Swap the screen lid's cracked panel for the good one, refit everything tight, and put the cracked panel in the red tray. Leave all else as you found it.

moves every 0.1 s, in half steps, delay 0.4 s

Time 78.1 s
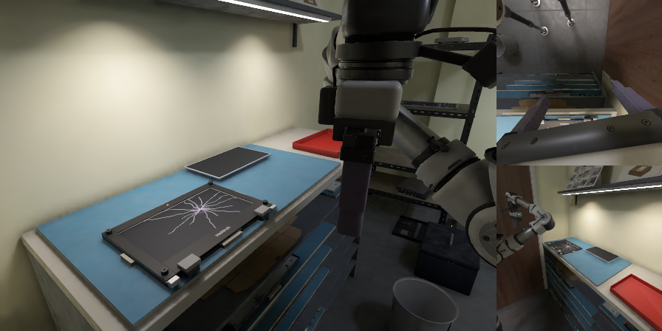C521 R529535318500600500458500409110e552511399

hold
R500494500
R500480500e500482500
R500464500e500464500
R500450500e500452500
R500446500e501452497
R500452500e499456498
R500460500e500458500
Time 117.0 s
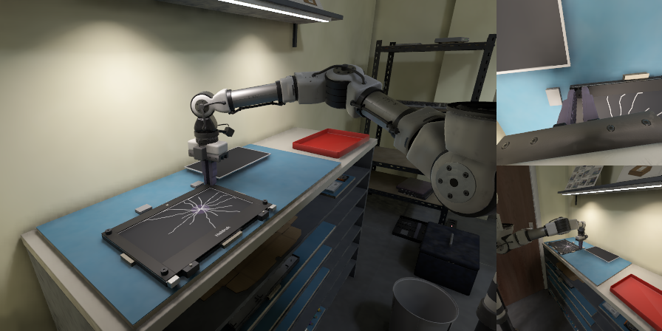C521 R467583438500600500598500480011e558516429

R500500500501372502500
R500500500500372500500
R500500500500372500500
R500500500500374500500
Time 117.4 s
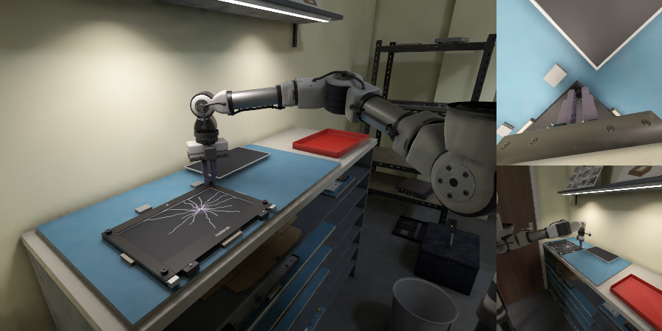C521 R467583438500600500577500564011e558520430

R500500500500374500500
R500500500500372500500
R500500500500372500500
R500500500500372500500
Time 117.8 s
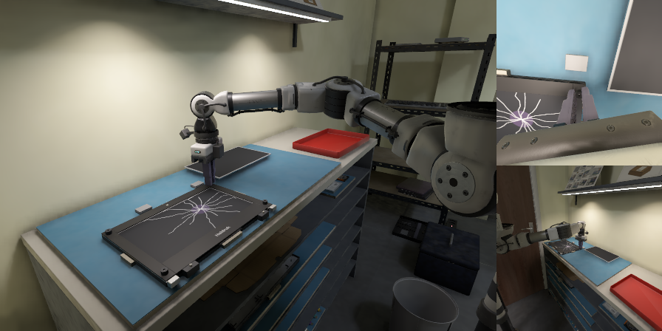C521 R467583438500600500510500600011e558523431

R500500500500372500500
R500500500500372500500
R500500500500372500500
R500500500500372500500
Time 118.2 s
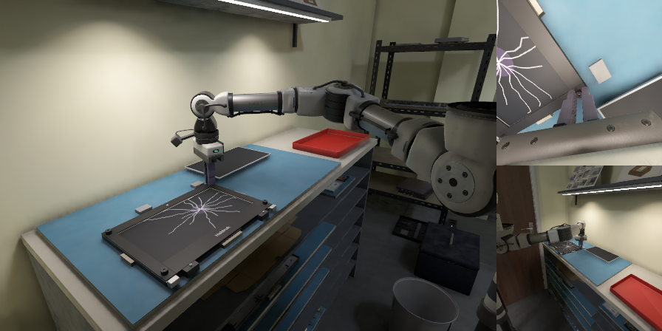C521 R467583438499600500421499562011e558526432

R498500501500374500500
R498500501500374500500
R498500501500372500500
R498500501500380500500
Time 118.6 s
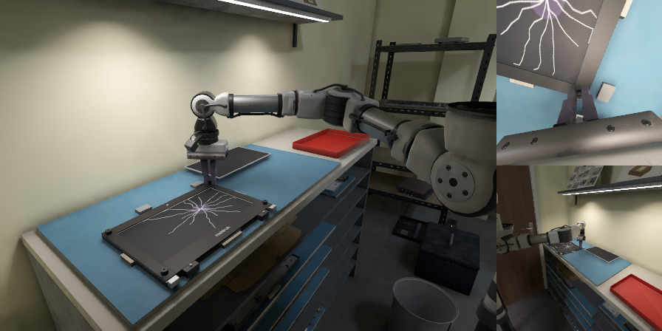C521 R467583438499600500403499478011e559528432

R498500501500422500500
R498500501500468500500
hold
hold
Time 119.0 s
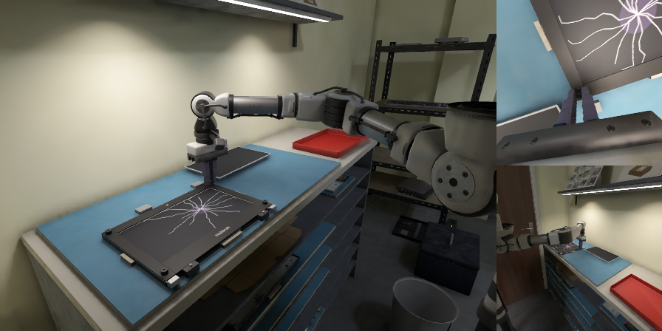C521 R467583438500600500445500417011e558530432

R498500501501502502510
R498500501501504502500
R498500501500506500500
R498500501500516500500
R499500498500554500500
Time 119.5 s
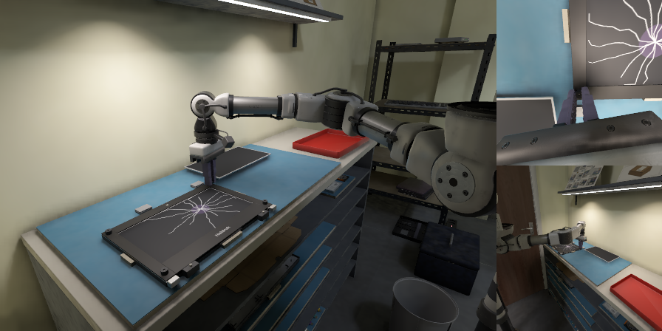C521 R467583438500600500457500410011e558530432

R502500499500598500500
R500500500500622500500
R500500500500626500500
R500500500500628500500
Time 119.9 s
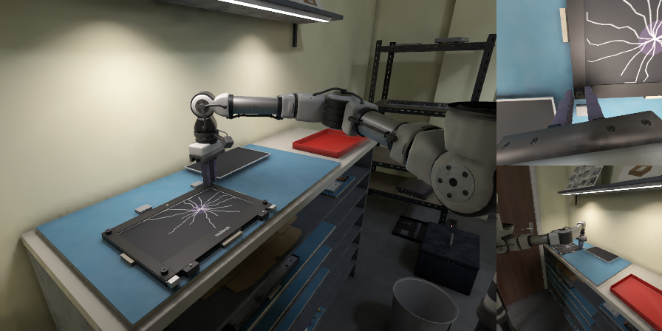C521 R467583438499600500450500414021e558530432

R500500500500628500500
R500500500500628500500
R500500500500626500500
R500500500500628500500
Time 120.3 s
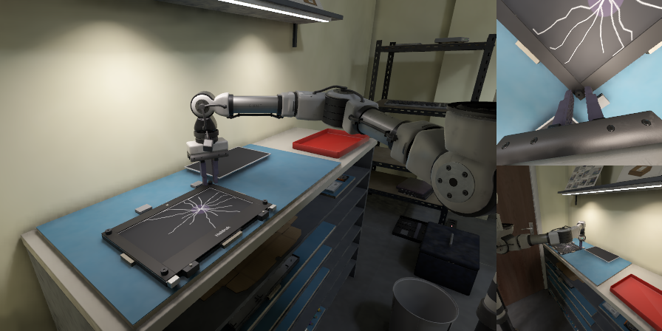C521 R467583438500600500401500490021e558528432

R500498500500628500500
R500500500500628500500
R500500500500628500500
R500500500500628500500
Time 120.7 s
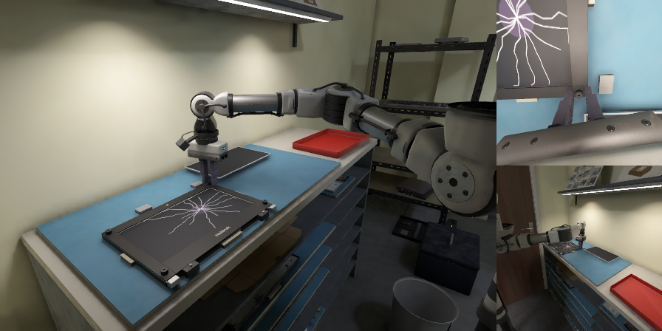C521 R467583438500600500422500563021e558525432

R500500500500626500500
R500500500500626500500
R500500500500628500500
R500500500500628500500
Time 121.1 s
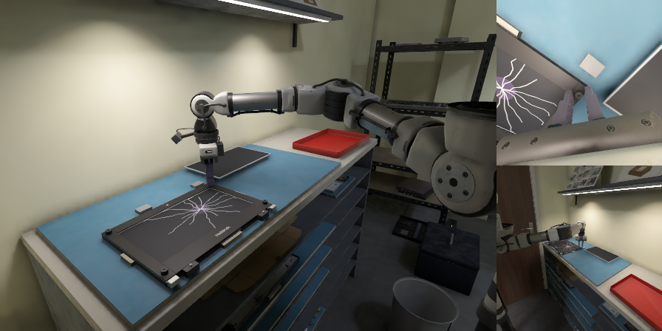C521 R467583438500600500500500600021e558523431

R500500500500628500500
R502500499500628500500
R502500499500628500500
R501500502500626500500
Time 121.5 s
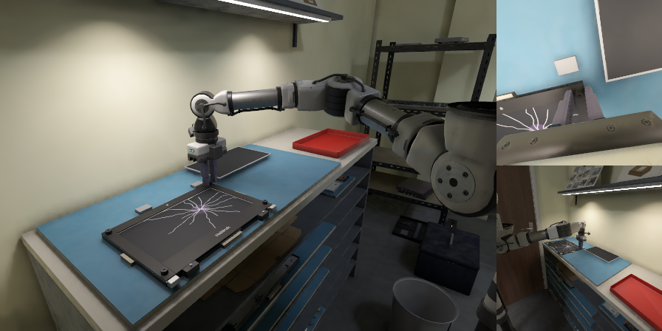C521 R467583438499600500584501554021e558519430

R498498501500626500500
R500500500500628500500
R500500500500620500500
R500500500500578500500
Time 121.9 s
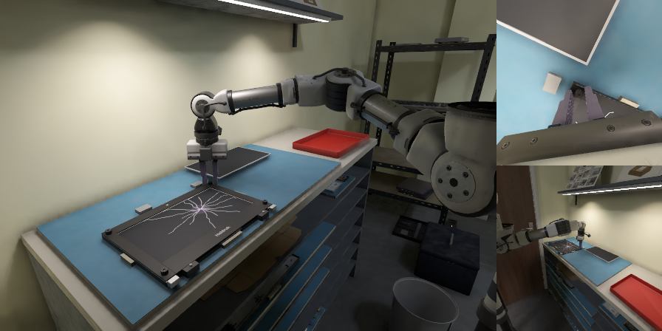C521 R467583438499600500598501479021e558515429

R500500500499532498500
hold
hold
hold
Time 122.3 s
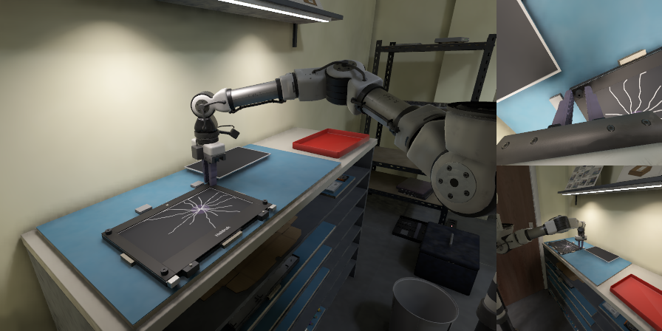C521 R467583438499600501547501411021e557511427

R500500500500498500486
R500500500500496500500
R500500500500494500500
R500500500500486500500
R500500500501446502500
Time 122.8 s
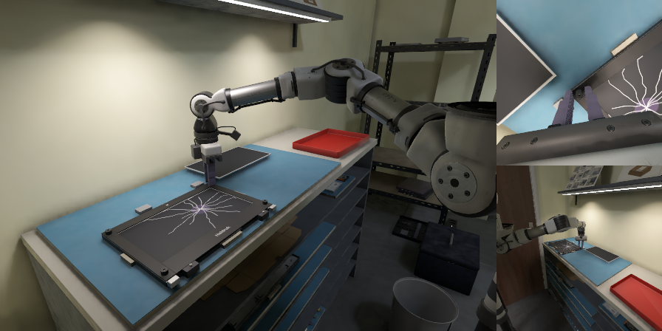C521 R467583438500600500544500410021e557511427

R500500500501404502500
R500500500500378500496
R500500500500374500500
R500500500500372500500
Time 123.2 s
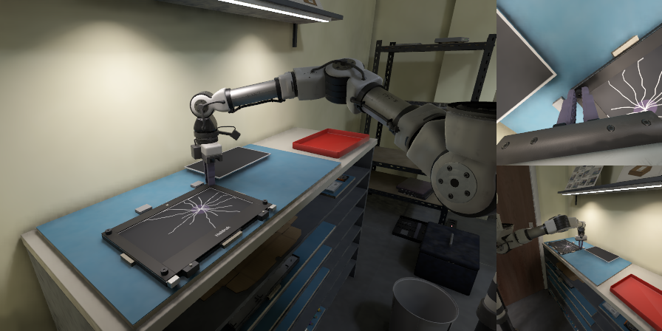C521 R467583438500600500552500414011e557512427

R500500500500372500500
R500500500500372500500
R500500500500374500500
R500500500500374500500
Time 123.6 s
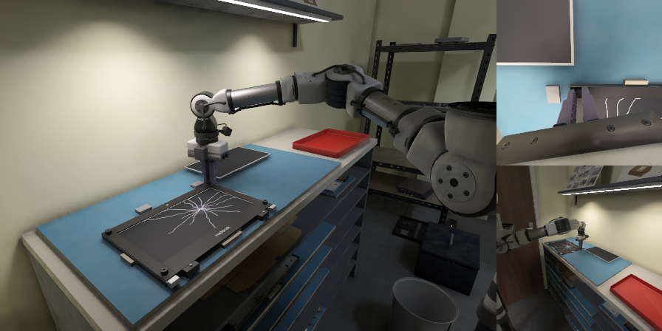C521 R467583438499600500598501480011e558516429

R500500500500372500500
R500500500500372500500
R500500500500372500500
R500500500500372500500
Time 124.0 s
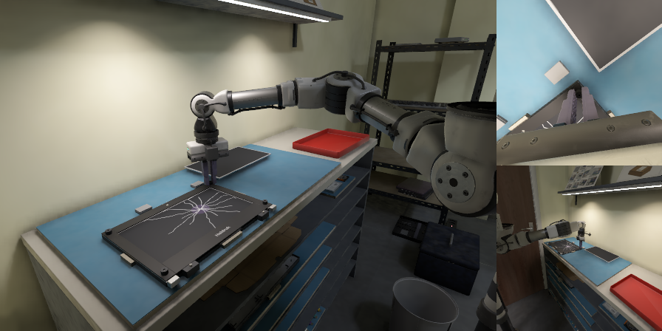C521 R467583438500600500577500564011e558520430

R500500500500372500500
R500500500500372500500
R500500500500372500500
R500500500500372500500
